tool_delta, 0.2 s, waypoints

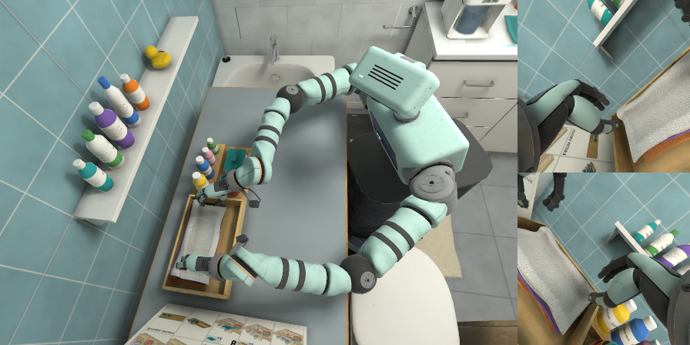R -239 765 337, -42 90 -6, -89 -43 -14, 30, tips 13 18 104, 18 60 105, 4 61 105. L -267 761 149, -43 90 3, 90 43 -8, 30, tips 13 -18 105, 18 -61 105, 4 -61 105. Base. Camera 1693, -10 86 49, 99 11 0

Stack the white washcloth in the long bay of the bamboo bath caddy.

R503492487505501500501t500500500i500500500m500500500 L499510488495501501499t500501500i500500500m500499500 B500500500
